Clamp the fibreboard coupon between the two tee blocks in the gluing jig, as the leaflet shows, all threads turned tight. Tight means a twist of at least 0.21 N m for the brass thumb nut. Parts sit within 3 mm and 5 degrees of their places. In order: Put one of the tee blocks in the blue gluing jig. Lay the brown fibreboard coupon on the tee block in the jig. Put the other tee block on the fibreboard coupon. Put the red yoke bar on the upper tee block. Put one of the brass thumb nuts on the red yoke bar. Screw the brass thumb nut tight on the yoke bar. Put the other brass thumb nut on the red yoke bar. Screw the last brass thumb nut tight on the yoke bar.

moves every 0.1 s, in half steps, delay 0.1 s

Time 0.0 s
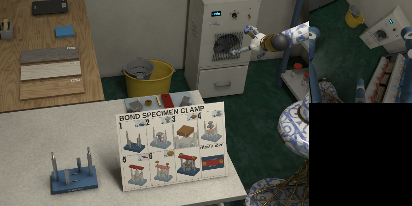C540 R609772675468556577586484548142t500418647i571541647m429541647e697696611

hold
R498500500500498500500
R494500499501494496500
R487498495504484491500
R475498493507472485500
R467496490510460480500
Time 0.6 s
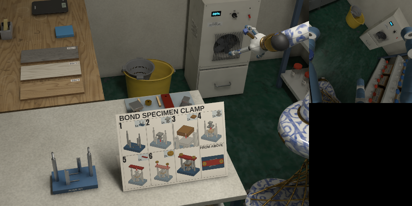C540 R608772675466556575583480552142t500418647i571541647m429541647e697696611

R458494484515448474500
R454494477520438469500e509502496
R451492470527428467500e509502494
R450490462534420464500e511502494
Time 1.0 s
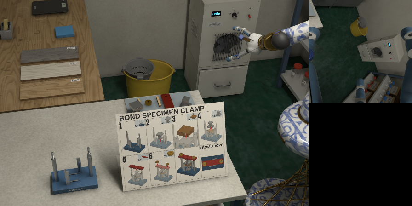C540 R599772671451556567555460574142t500418647i571541647m429541647e698697612

R452490454541414465500e513502498
R453488446547408466500e513504498
R459488439553404468500
R466486434561400471500
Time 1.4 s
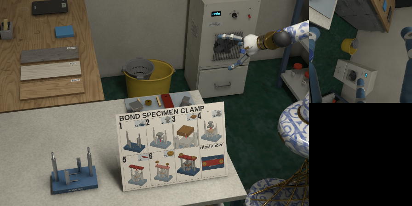C540 R588770661431555546494432573142t500418647i571541647m429541647e700697611

R471486427568396475500e511504498
R480486425578388476500e505502495
R493492433582390477500e498500491
R507504453574404476500
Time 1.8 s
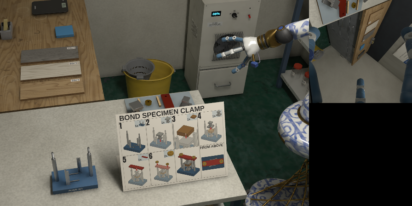C540 R582768645418555515445417508142t500418647i571541647m429541647e702698610

R519518475563422471500
R530526494553436470500
R536526505547448468500
R536524513540456471500
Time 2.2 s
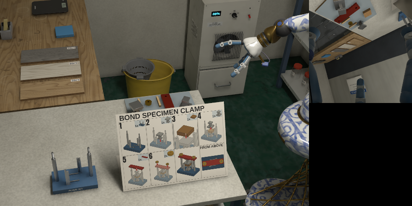C540 R586771638427568496448441438142t500418647i571541647m429541647e700697609

R533522517532466474500
R527518518523474478500
R522512512518484483500
R513506509510492490500
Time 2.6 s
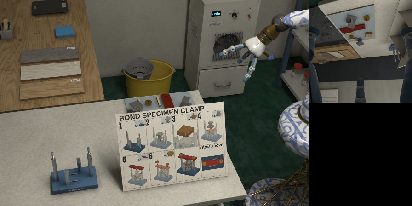C540 R594776641442581496460467414142t500418647i571541647m429541647e698697609

hold
hold
R500500500500500500500
hold
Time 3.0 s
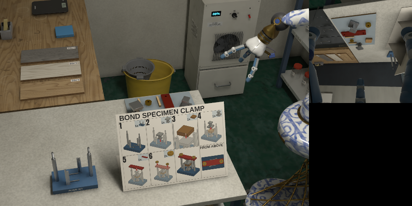C540 R596777642446584498462473412142t500418647i571541647m429541647e697697608

B501500499
B506500495
B515501487
B525501479
B534500472
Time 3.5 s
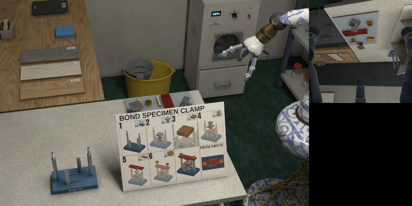C540 R593777644445584499460473413142t500418647i571541647m429541647e695697607

B540500467
B544501463
B545501462
B543500464
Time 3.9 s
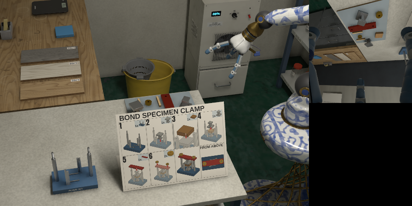C540 R579777650446584504451473417142t500418647i571541647m429541647e678697604

B538500468
B531501474
B522501482
B512500491
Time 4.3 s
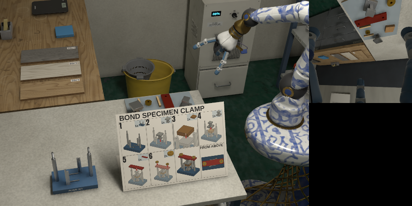C540 R567777656446584509444473421142t500418647i571541647m429541647e661697602

hold
hold
hold
hold
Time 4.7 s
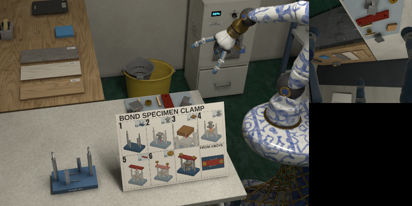C540 R566777657446584510444473422142t500418647i571541647m429541647e658697602

hold
hold
R488506498503496496500t500504500i497498500m503498500
R473514493505490493500t500509500i492495500m508495500
R455524489508484489500t500512500i490494500m510494500
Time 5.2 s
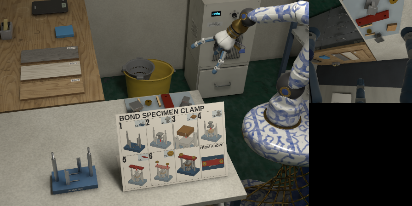C540 R565777657447584510444474421142t500419647i570540647m430540647e657697603

R443528487509480487500t500510500i491495500m509495500
R436534483511476484500t500507500i491495500m509495500
R432536483511472484500t500505500i491495500m509495500
R430538482511472484500t500505500i491495500m509495500
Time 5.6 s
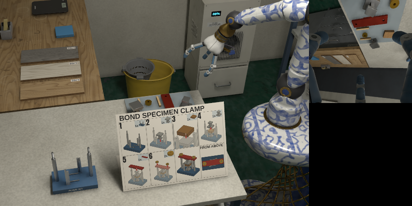C540 R555783655454588508454484413118t500433647i558533647m442533647e647695610

R430538482511472484500t500506500i491495500m509495500
R430538482509472483500t500507500i491495500m510495500
R430538482509470485500t500508500i490494500m510494500
R432538483507470485500t500508500i491495500m509495500
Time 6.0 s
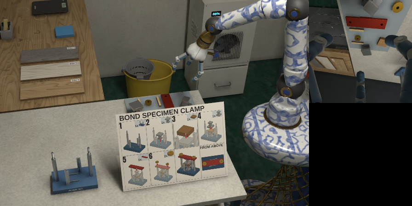C540 R541791651464593507472496404095t500440647i547527647m454527647e630696619

R432538483507470485500t500508500i496498500m504498500
R432538483507470485500t500508500i497498500m503498500
R430538482507470485500t500508500
R430538482505470485500t500505500
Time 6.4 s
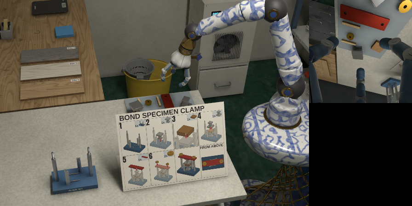C540 R526799648474597504494503400077t500451647i539523647m461523647e613702626

R430538482503470484500t500501499i498499499m502499499
R432538483503470486500t500504499i493496499m507496499
R432538483503470486500t500502500i499500500m501500500
R432538483502470488500i501501500m498501500
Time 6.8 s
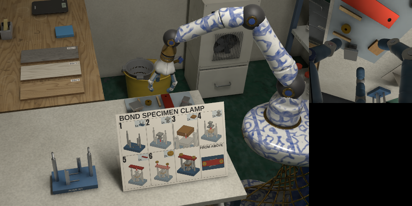C540 R512807644486599502517505401069t500456646i536521646m464521646e595713631

R432538483500470488500
R440534486500472488500m498501500
R446530485500476490500
R457522490499480494500
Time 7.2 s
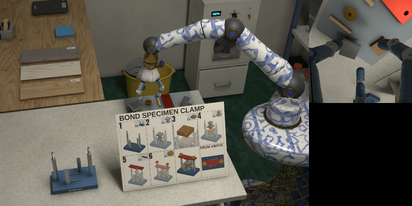C540 R499815641496600501538502407070t500457647i537521646m463521646e579729632

R471516492499486496500
R486508497500492498500
hold
R500500500
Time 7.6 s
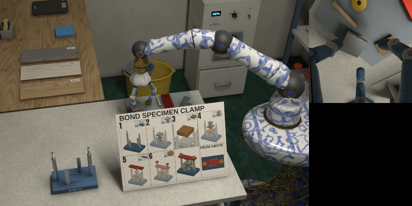C540 R492819639501600500548500412070t500457647i537521646m463522646e571741631

R500500500
hold
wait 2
R498498502
hold
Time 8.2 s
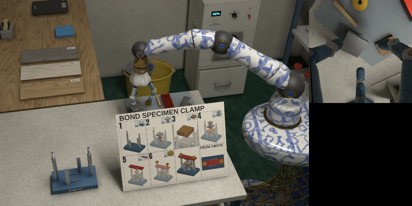C540 R492819639500600500548500412070t500457647i537521646m463522646e571741631

hold
hold
R488514510
R476528518500502500500
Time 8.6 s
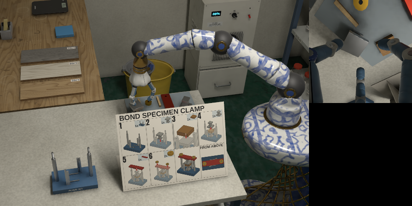C540 R492819639500600500548500412070t500457647i537522646m463522646e571741631

R476542520
R483546515
R490550508
R495550503
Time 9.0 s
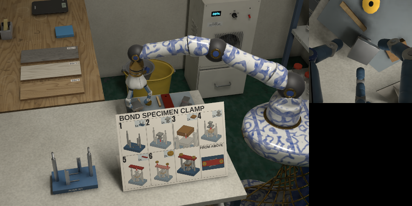C540 R487826642500600500547500412070t500457647i537522646m463522646e567751631

R498540500
R500528500
R500516500
hold
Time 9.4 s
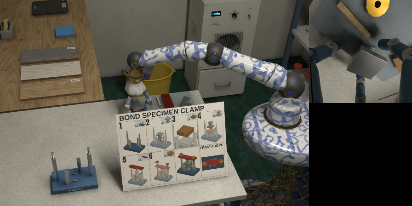C540 R487835643500600500547500412070t500457647i537522646m463522646e565755632

hold
Rt500503500i498499500m502499500
Rt500505500i496497500m504498500
Rt500505500
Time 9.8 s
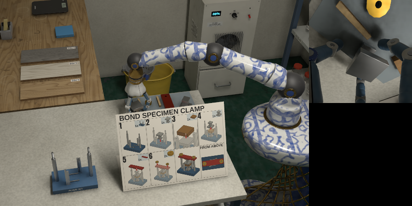C540 R487836643500600500547500412068t500459647i536521646m464521646e565756632

Rt500505500i496497500m504497500
Rt500505500i496498500m504497500
Rt500505500i496498500m504497500
Rt500505500i496498500m504498500
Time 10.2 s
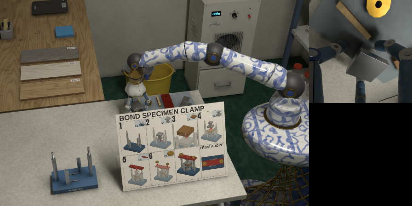C540 R487836643500600500547500412055t500465647i531518646m468518647e565756632

Rt500505500i496498500m504498500
Rt500505500i496498500m504498500
Rt500505500i496498500m504498500
Rt500505500i496498500m504498500
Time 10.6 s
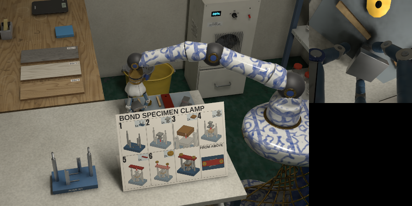C540 R487836643500600500547500412044t500472647i527515646m473515646e565756632

Rt500505500i496498500m504498500
Rt500505500i496498500m504498500
Rt500505500i496498500m504498500
Rt500505500i496498500m504498500
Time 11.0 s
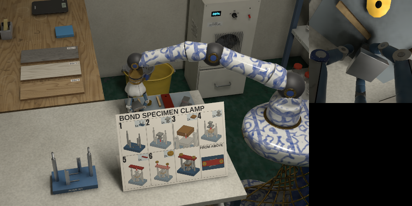C540 R487836643500600500547500412033t500478647i522513646m478513647e565756632

Rt500505500i496497500m504498500
Rt500505500i496497500m504497500
Rt500505500i496497500m500499500
Rt500505500i496498500m499500500
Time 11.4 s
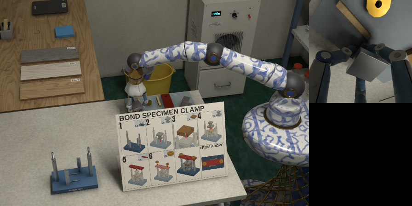C540 R487836643500600500547500412022t500485647i517510647m481511647e565756632

Rt500505500i498499500
R500500500t500505500i500501500
Rt500506500
Rt500502499i497498499m503499499
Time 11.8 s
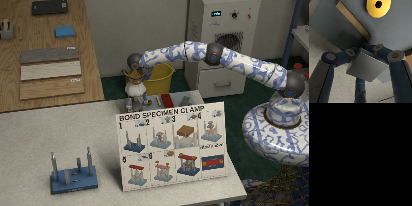C540 R487836643500600500547500412019t500490647i516510647m479511647e565755632

Rt500504497i491495496m508496497
Rt500507495i487492494m512494495
Rt500509495i488493494m512494495
hold
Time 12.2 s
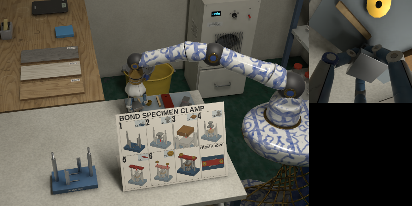C540 R487836643500600500547500412012t500492646i513507645m483509645e565756632

Ri490496495
hold
Rt500508495i489496495
hold
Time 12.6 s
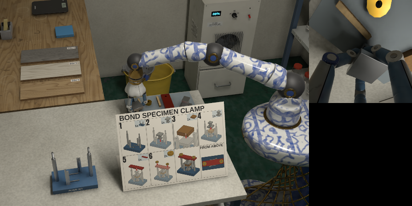C540 R487836643500600500547500412011t500493646i513506645m483508645e565756632

Rt500508495m511495495
Ri489495495
Rt500508496
hold
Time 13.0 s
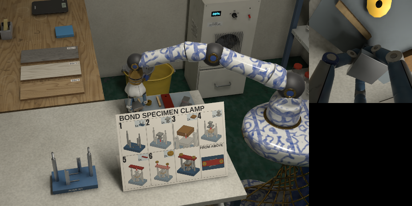C540 R487836643500600500547500412009t500494645i512506645m484508644e565756632

R502494500i488495494
Rt500509495m511495495
hold
Ri487495494m512495495
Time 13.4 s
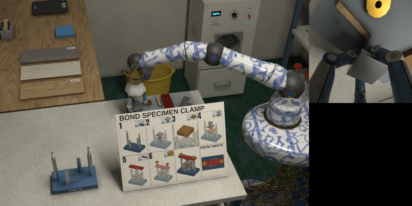C540 R487836643500600500547500412009t500494645i512506644m484508644e565755632

hold
hold
R502474500
R502448500
R502418498
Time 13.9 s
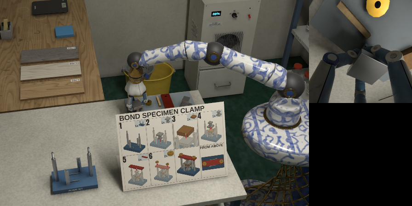C540 R487833643500600500547500412008t500494645i512506644m484508644e566755632

R502398498
R503386496
R505386493
R509388485498498500500
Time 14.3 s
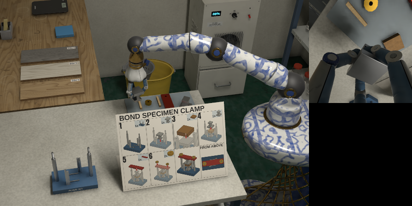C540 R487812642500600500547501412008t500494645i512506644m484508644e568748631

R514392478498494498500
R519394467500492498500
R523402458500492498500
R529408447500492500500
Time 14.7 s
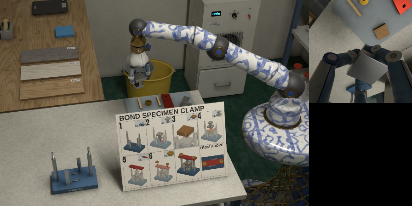C540 R489790637500600500550500413008t500494645i512506644m484508644e568745627

R533414437498490500500
R539424426498488500500t501509495
R540436418498486498500
R543446413500484498500
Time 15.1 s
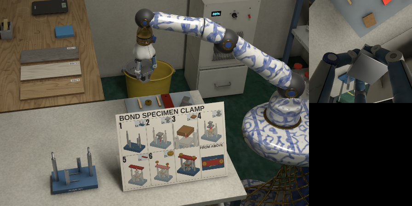C540 R496774623499600500557500418008t500494645i512506644m485508644e574733621

R544456409500484500500
R547466405498484500500
R547472403498482500500
R547478403498482498500
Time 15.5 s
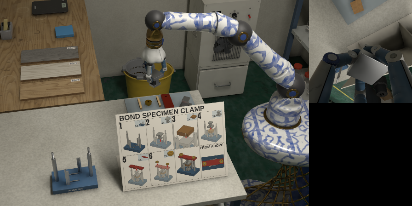C540 R505766604500600500566500425008t500495645i512506644m485508644e584720615

R548482401498482498500
R547486403498484500500
R544486411498484500500
R536488430498488500500
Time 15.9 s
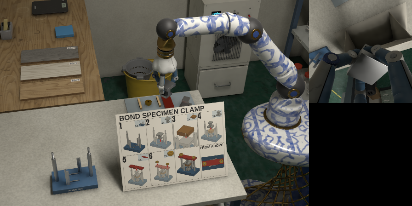C540 R515763584499600500575501434008t500495645i512506644m485508644e591714609

R524490450500492498500
R513494474
R503496493498498500500m511496496
hold
